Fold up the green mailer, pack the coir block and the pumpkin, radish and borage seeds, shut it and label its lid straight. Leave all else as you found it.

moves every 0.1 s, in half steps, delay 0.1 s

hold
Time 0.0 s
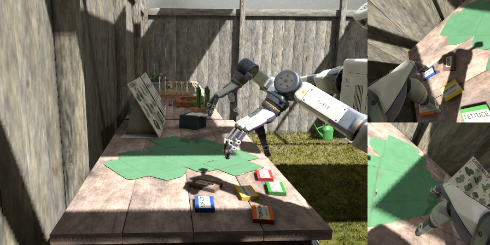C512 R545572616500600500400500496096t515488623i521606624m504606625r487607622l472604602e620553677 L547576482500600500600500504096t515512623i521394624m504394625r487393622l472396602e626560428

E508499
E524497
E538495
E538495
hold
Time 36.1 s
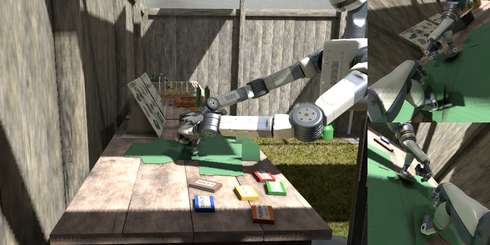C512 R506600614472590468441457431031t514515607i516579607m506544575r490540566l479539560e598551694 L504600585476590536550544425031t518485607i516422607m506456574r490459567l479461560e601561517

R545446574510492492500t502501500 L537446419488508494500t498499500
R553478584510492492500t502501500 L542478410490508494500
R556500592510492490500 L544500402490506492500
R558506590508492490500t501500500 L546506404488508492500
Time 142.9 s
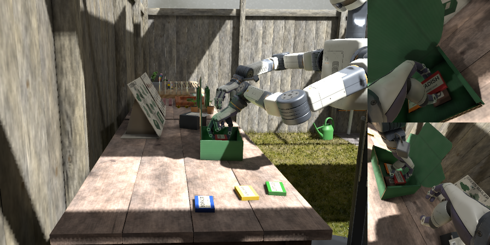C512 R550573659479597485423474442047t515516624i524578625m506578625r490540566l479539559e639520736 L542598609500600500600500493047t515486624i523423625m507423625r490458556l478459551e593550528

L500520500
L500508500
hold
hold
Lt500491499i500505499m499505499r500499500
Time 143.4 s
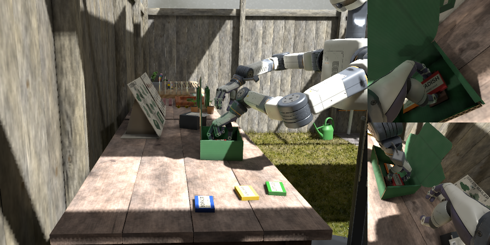C512 R550573660479597485423474442047t515516624i524578625m506578625r490540566l479539559e639520736 L542602609500600500600500493047t515486624i523423625m507423625r490458556l478459551e594553528

Lt500497500i500502500m500502500
Lt500501500i500499500m500499500r500501500
Lt500503500i500496500m500497500r500501500
Lt500504500i500495500m500495500
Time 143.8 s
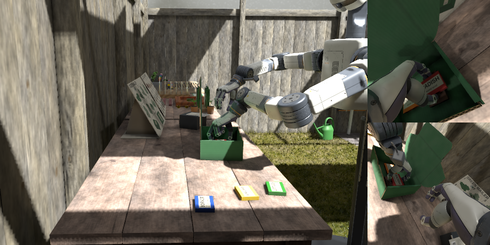C512 R550573660479597485423474442047t515516624i524578625m506578625r490540566l479539559e639520736 L542602609500600500600500493050t515488624i524422626m506422626r490458556l478459551e594553528

Lt500507500i500492500m500491500r500500503l500500503
Lt500504500m500493500r500501504l500501503
Lr500501508l501502506
L500496500i500499500l500501504
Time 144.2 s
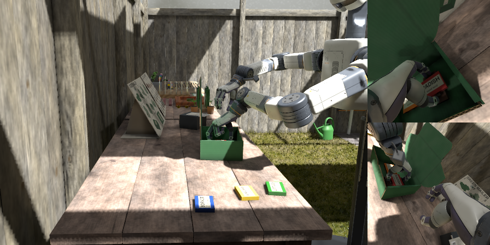C512 R550573660479597485423474442047t515516624i524578625m506578625r490540566l479539559e639520736 L542602609500600500600500493063t515493624i524415626m506414626r490459559l478459553e594553528

L500476500
L500450500r500500502l500500502
L502420498
L502402492l501501502e482452489
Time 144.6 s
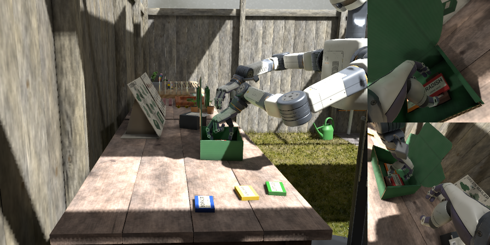C512 R550573660479597485423474442047t515516624i524578625m506578625r490540566l479539559e639520736 L542595609500600500600500493064t515493624i524414626m506413625r490460565l478460558e593552528

L499408464
L497428432t500505500i500495500m500495500r500500501
L496464406
L494488392t500504500
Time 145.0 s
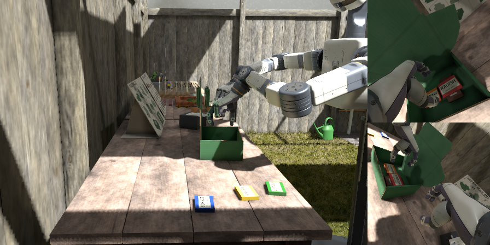C512 R551573660479597485423474442047t515516624i524578625m506578625r490540566l479539559e639520736 L542579600500600500600500493069t515495624i524411626m506411626r490460566l479461559e591543521

L492502388e538494403
L493504388500498500500e542490408
L495504388e548490412
L495504388e551492418
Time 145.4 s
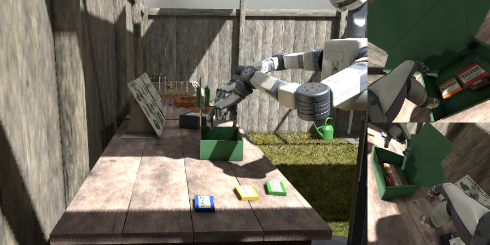C512 R550573660479597485423474442047t515516624i524578625m506578625r490540566l479539559e639520736 L540578578500600500600500494074t515498624i524409626m506409625r490460566l479461559e599542502

L493504386e557488418
L492504388500498500500
L488504389
L484506391
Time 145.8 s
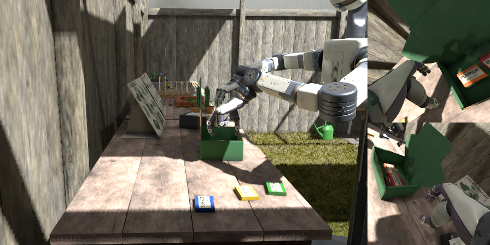C512 R550573659479597485423474442047t515516624i524578625m506578625r490540566l479539559e639520736 L539579557500600500600500494074t515498624i524409626m506409625r490460566l479461559e610540486

L478508391
L474510391500498500500
L470510391e537482467
L470512393
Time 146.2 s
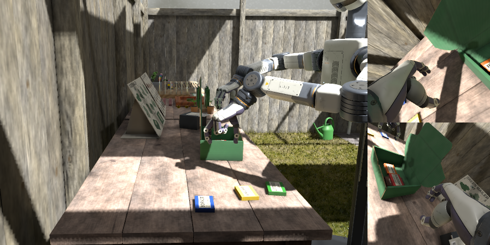C512 R551573660479597485423474442047t515516624i524578625m506578625r490540566l479539559e639520736 L535581532500600500600500495074t515498624i524409626m506409625r490460566l479461559e620538476

L468510393500498500500
L470512393
L468510393
L468510393
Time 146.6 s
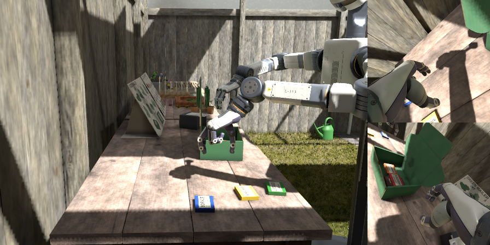C512 R551573660479597485423474442047t515516624i524578625m506578625r490540566l479539559e639520736 L528583510500600500600500496074t515498624i524409626m506409625r490460566l479461559e626535471

L470510393500498500500
L470510393
L468510391e492494504
L470514395
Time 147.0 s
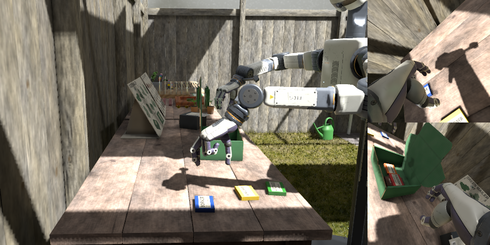C512 R551573660479597485423474442047t515516624i524578625m506578625r490540566l479539559e639520736 L522585488501600501600499497074t515498624i524409626m506409625r490460566l479461559e627535471

L474522407498498502500
L477532423
L486540449
L493540474500498500500
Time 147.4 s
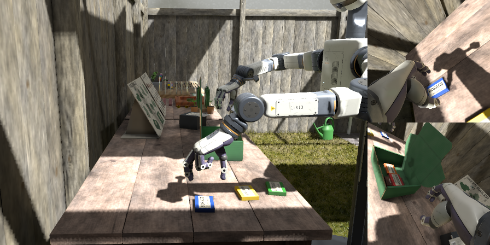C512 R551573660479597485423474442047t515516624i524578625m506578625r490540566l479539559e639520736 L517590470500600500600500498074t515498624i524409626m506409625r490460566l479461559e623535473

L498528492
hold
hold
hold
L498526500
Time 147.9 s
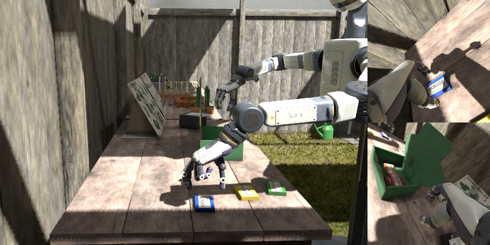C512 R550573660479597485423474442047t515516624i524578625m506578625r490540566l479539559e639520736 L517595469500600501600500499074t515498624i524409626m506409625r490460566l479461559e622538475

L496552498500498500500
L496564500
L498550500
L500530500
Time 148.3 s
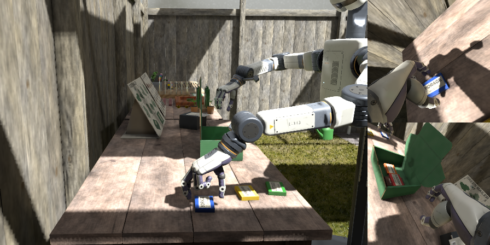C512 R551573660479597485423474442047t515516624i524578625m506578625r490540566l479539559e639520736 L516601468500600501600500499074t515498624i524409626m506409625r490460566l479461559e620541477

hold
L500500498498498500500
L500500500t500495500i500504500m500505500
hold
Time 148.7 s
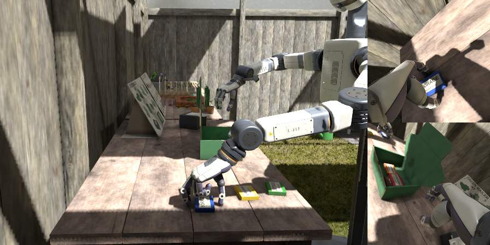C512 R551573660479597485423474442047t515516624i524578625m506578625r490540566l479539559e639520736 L516607468500600500600500500074t515498624i524409626m506409625r490460566l479461559e619543479

Li500504500m500505500
Lt500496500i500504500m500505500
Lt500496500i500504500m500505500
Lt500496500i500504500m500505500
